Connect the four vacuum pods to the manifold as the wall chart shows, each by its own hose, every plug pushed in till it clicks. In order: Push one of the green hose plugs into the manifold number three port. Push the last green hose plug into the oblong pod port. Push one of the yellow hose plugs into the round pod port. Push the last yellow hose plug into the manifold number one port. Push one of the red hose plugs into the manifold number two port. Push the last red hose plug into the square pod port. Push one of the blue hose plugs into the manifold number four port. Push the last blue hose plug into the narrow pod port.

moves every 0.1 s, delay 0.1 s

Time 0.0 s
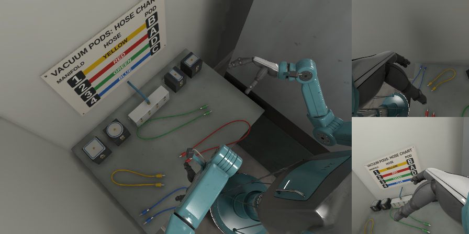C570 R557689355420547461453493588096t515488623i521606624m504606625e647713309 L503702261463588530521476595096t515512623i521394624m504394625e493646212

hold
R500502498500500499500
R499510489502499496500
R498523474504497492500e513506492
R499537457505495487500e522508488
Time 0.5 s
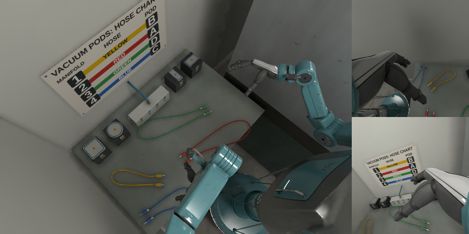C570 R557692352423550461452493587096t515488623i521606624m504606625e648713309 L503702261463588530521476595096t515512623i521394624m504394625e493646212

R503546442506492484500e528509483
R508548430507490484500e531509479
R513545425506490486500e533508478
R517538428505490488500e531505480
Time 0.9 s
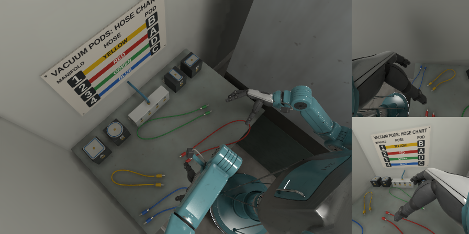C570 R559712326440569459441497581096t515488623i521606624m504606625e658717301 L503702261463588530521476595096t515512623i521394624m504394625e493646212

R517528439503491491500e526502484
R514518456501493494500e519501489
R508509476500496497500e510500494
R503503491500498499500
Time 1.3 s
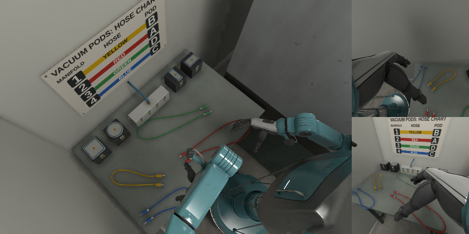C570 R566723303453577457433501574096t515488623i521606624m504606625e670718294 L503702261463588530521476595096t515512623i521394624m504394625e493646212

R500500499
hold
hold
hold
B502501495
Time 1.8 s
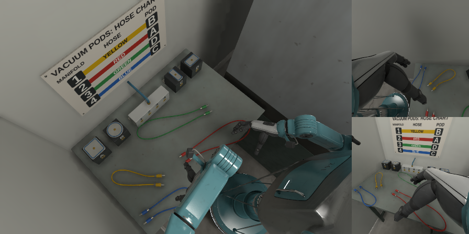C570 R567723302454577456432501573096t515488623i521606624m504606625e670718293 L503702261463588530521476595096t515512623i521394624m504394625e493646212

B507502483
B512502469
B517503457
B522504446
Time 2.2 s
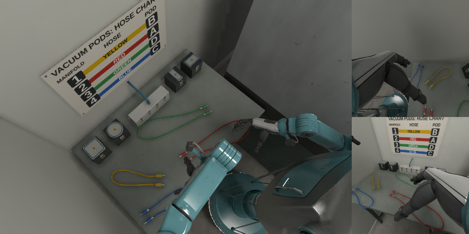C570 R568723306452577459436501577096t515488623i521606624m504606625e671718292 L502701268464588532526476594096t515512623i521394624m504394625e489646221

B525505437
B527505431
B528505429
B529505429
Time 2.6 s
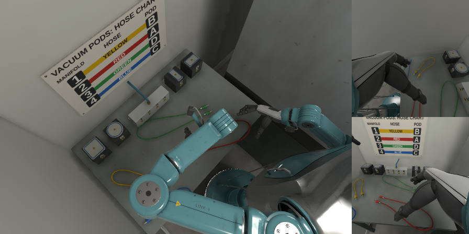C570 R573723322445577468452501587096t515488623i521606624m504606625e672718289 L501702298471588538543476587096t515512623i521394624m504394625e480646253

B528505430
B526505435
B522505443
B518504454
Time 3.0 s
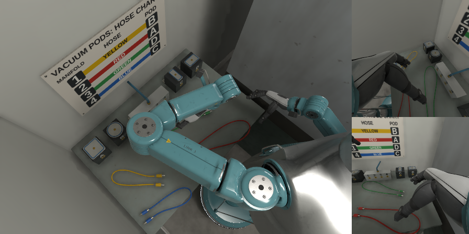C570 R581723338440577479469501595096t515488623i521606624m504606625e672718286 L506702328479588543559476577096t515512623i521394624m504394625e477646292

B514503465
B509501478
B503500491
hold
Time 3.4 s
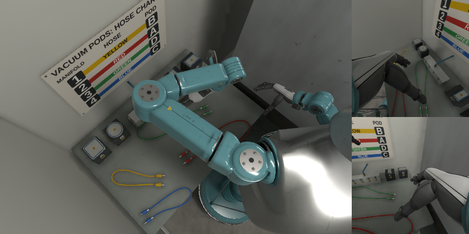C570 R589723347438577488483501598096t515488623i521606624m504606625e672718284 L513702348485588545569477569096t515512623i521394624m504394625e478646312

hold
hold
hold
hold
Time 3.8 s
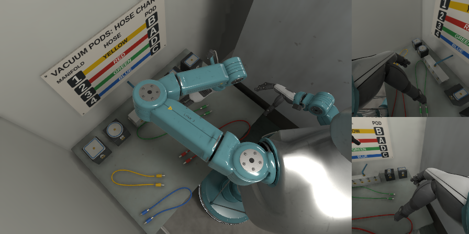C570 R589723347438577488483501598096t515488623i521606624m504606625e672718284 L514702347485588545569476568096t515512623i521394624m504394625e479646312

hold
hold
hold
hold
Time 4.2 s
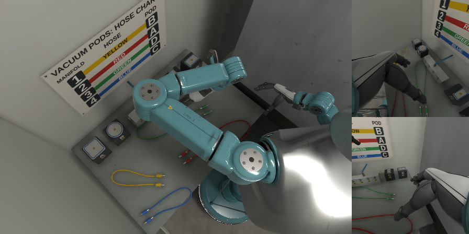C570 R589723347438577488483501598096t515488623i521606624m504606625e672718284 L514702348485588545569476568096t515512623i521394624m504394625e479646312

hold
R500503500e499504499 L500503500e500504500
R500510500e497510498 L500510500e500510500
R500517500e496517497 L500517500e500516501
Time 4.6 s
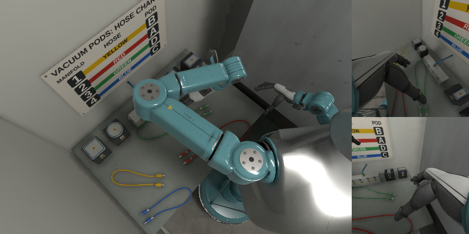C570 R589724347438577488483501598096t515488623i521606624m504606625e672719284 L514702348485588545569476568096t515512623i521394624m504394625e479646312

R500522500e497521496 L500522500e500521501
R500526500e498522495 L500526500e500524501
R500526500e498522496 L500526500e500523502
R500523500e498522498 L500523500e500521502
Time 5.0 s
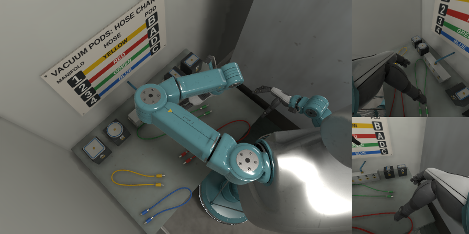C570 R589733347438577488483501598096t515488623i521606624m504606625e671727282 L514711348485588545569476568096t515512623i521394624m504394625e478655313

R500521500e498522499 L500521501e499521502
R500521500e498522499 L500521500e499521501
R500521500e498522499 L500521500e499521502
R500522500e498522498 L500522500e499522502
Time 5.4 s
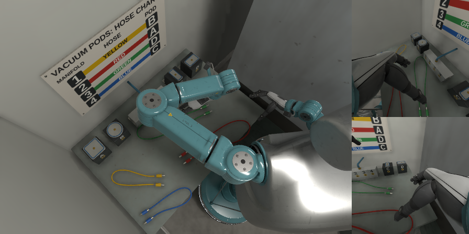C570 R589742347438577488483501598096t515488623i521606624m504606625e670736281 L514721348485588545569476568096t515512623i521394624m504394625e478664313

R500522500e498522499 L500522500e499522502
R500521500e498522499 L500521500e499521502
R500520500e498522499 L500520500e499520502
R500521500e498522498 L500521500e499521502
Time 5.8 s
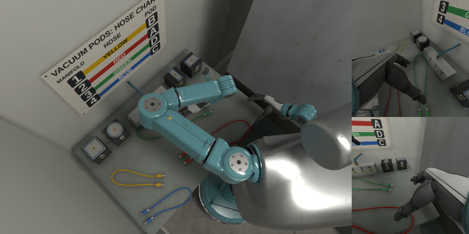C570 R589752347438577488483501599096t515488623i521606624m504606625e669746280 L514730348485588545569476568096t515512623i521394624m504394625e478673314

R500521500e497522498 L500521500e499521502
R500517500e496522500 L500517500e499519502
R500511500e496518501 L500510500e499514502
Re497509500
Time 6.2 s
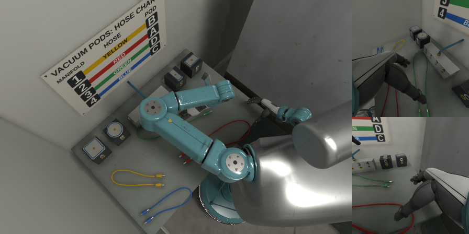C570 R589760347438577488483501598096t515488623i521606624m504606625e668755280 L514738348485588545569476568096t515512623i521394624m504394625e477682315

R500500500
L500501499
hold
hold
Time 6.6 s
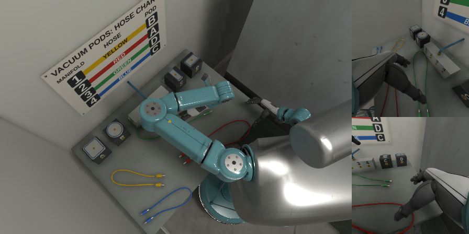C570 R589761347438577488483501598096t515488623i521606624m504606625e667757280 L514739348485588546569476568096t515512623i521394624m504394625e477683315

hold
hold
Li501500500
Li502500500m501500500
Lm502500500
hold
Li501500500
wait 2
Li500502501
Lt500495501i500509501m500506500
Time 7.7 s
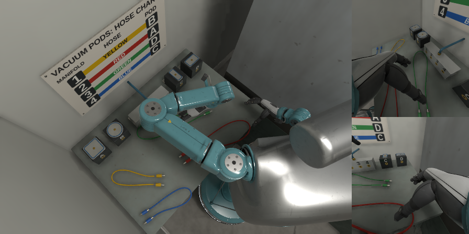C570 R589761347438577488483501598096t515488623i521606624m504606625e667757280 L514739348485588545569476568096t515512623i524395624m506394625e477683315

Lt500489501i500514501m500512500
Lt500489501i500512500m500512500
Lt500487500i500510499m500512500
Lt500488500i500511500m500512500
